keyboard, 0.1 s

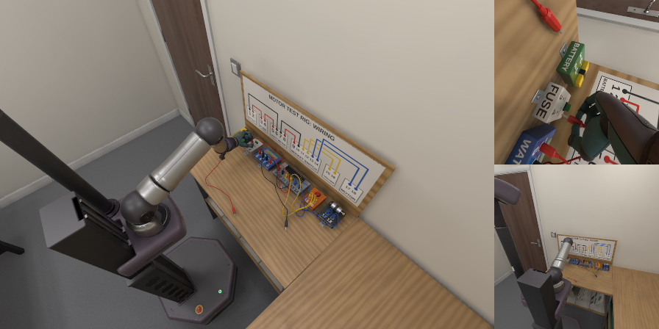R -27 964 877, 89 45 5, -10 8 99, 2, tips 18 34 106, 18 57 108, 7 45 63, -10 43 56, -22 42 51. Base. Camera 1862, -6 80 60, 100 7 0

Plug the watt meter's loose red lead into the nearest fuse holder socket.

> f3 x2
